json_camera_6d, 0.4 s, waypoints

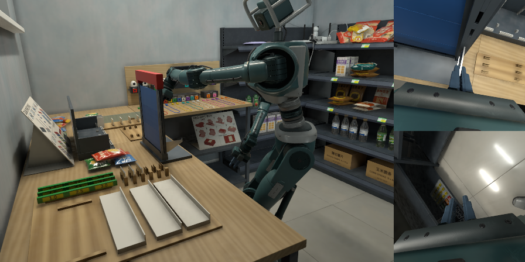R 226 215 1769, -44 74 50, 88 47 8, 17. L -213 -104 1445, -46 89 0, -46 -24 86, 2. Base. Camera 1274, -4 -96 -28
{"right": {"position": [0.226, 0.215, 1.769], "rotation": [0.172, -0.479, 0.861, 0.880, 0.467, 0.084], "gripper": 0.017}, "left": {"position": [-0.213, -0.104, 1.445], "rotation": [-0.761, -0.390, -0.518, -0.462, -0.235, 0.855], "gripper": 0.002}, "base": [0.000, 0.000, 0.000]}

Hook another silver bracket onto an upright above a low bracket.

{"right": {"position": [0.226, 0.215, 1.769], "rotation": [0.173, -0.479, 0.861, 0.880, 0.467, 0.084], "gripper": 0.017}, "left": {"position": [-0.216, -0.103, 1.444], "rotation": [-0.757, -0.397, -0.519, -0.462, -0.237, 0.855], "gripper": 0.000}, "base": [0.000, 0.000, 0.000]}
